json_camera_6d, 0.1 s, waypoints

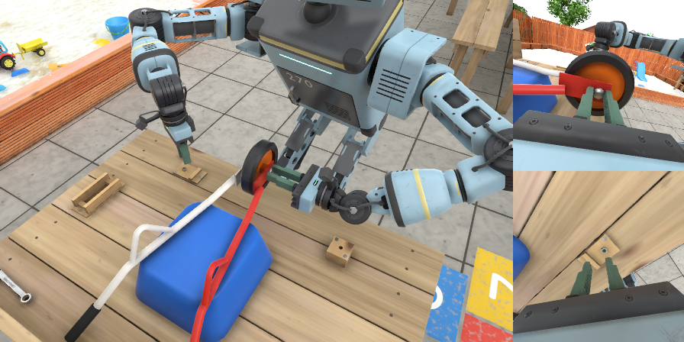R -204 -42 1031, 8 75 65, -48 -54 69, 26. L 43 6 886, -86 -35 36, 50 -61 61, 20. Base. Camera 758, 0 -71 -70
{"right": {"position": [-0.204, -0.042, 1.031], "rotation": [-0.873, 0.370, -0.317, -0.480, -0.545, 0.687], "gripper": 0.026}, "left": {"position": [0.043, 0.006, 0.886], "rotation": [-0.004, -0.708, -0.706, 0.504, -0.612, 0.610], "gripper": 0.020}, "base": [0.000, 0.000, 0.000]}

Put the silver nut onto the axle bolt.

{"right": {"position": [-0.213, -0.044, 1.037], "rotation": [-0.860, 0.355, -0.365, -0.510, -0.592, 0.625], "gripper": 0.026}, "left": {"position": [0.043, 0.006, 0.886], "rotation": [0.003, -0.711, -0.703, 0.502, -0.607, 0.616], "gripper": 0.016}, "base": [0.000, 0.000, 0.000]}
